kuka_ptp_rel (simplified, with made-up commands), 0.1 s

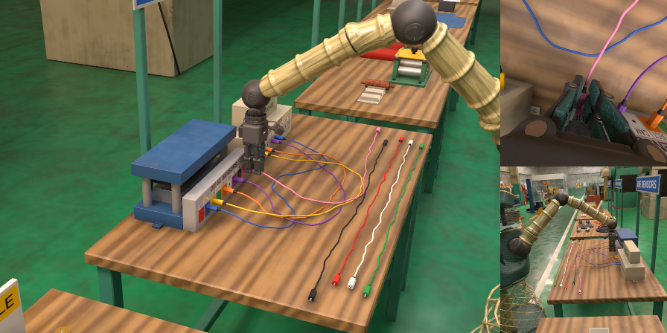R joints 136 8 -31 84 20 -56 3, 776 -557 910, 0 1 -100, 67 74 1, 14. Torso joints 487. Base. Camera 1402 1055 1715, -32 -85 -42, -94 35 2

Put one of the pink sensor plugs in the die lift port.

PTP_REL {A1 -0.09, A2 0.09, A3 -0.03, A4 -0.33, A5 -0.04, A6 -0.19, A7 0.03}
GRIP(0.0)
